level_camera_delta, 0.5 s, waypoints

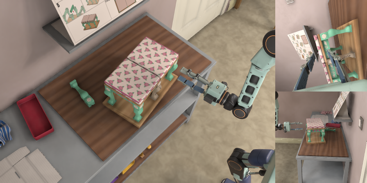R 226 988 684, -82 0 58, -1 100 -1, 53. Base. Camera 1966, 2 85 52, 100 -2 0

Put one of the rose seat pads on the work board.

R450498537500500499500 B500500500
